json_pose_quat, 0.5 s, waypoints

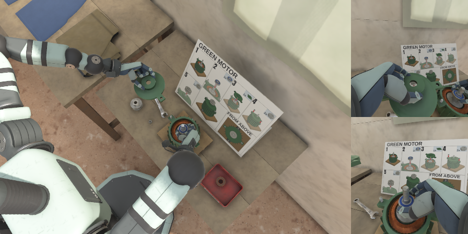R 488 -4 135, 12 76 -64, 99 -15 0, 21, tips 13 16 104, 13 61 105, 5 38 53, -9 36 47. L 494 194 248, 10 -76 -64, -99 -14 1, 30, tips 11 -10 104, 12 -68 105, 5 -38 53, -9 -36 47. Base. Camera 318 -271 1136, 17 30 -94, 75 -66 -8
{"right": {"position": [0.488, -0.004, 0.135], "rotation": [0.275, -0.687, -0.591, -0.321], "gripper": 0.021, "thumb": [0.013, 0.016, 0.104], "index": [0.013, 0.061, 0.105], "middle": [0.005, 0.038, 0.053], "ring": [-0.009, 0.036, 0.047]}, "left": {"position": [0.494, 0.194, 0.248], "rotation": [0.282, 0.683, -0.594, 0.318], "gripper": 0.030, "thumb": [0.011, -0.010, 0.104], "index": [0.012, -0.068, 0.105], "middle": [0.005, -0.038, 0.053], "ring": [-0.009, -0.036, 0.047]}, "base": [0.000, 0.000, 0.000]}

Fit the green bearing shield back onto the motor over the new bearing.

{"right": {"position": [0.488, -0.004, 0.131], "gripper": 0.024, "thumb": [0.014, 0.014, 0.105], "index": [0.013, 0.063, 0.105], "middle": [0.005, 0.038, 0.054]}, "left": {"position": [0.495, 0.194, 0.249], "gripper": 0.015, "thumb": [0.016, -0.052, 0.089], "index": [0.020, -0.021, 0.083], "middle": [0.005, -0.038, 0.052]}}
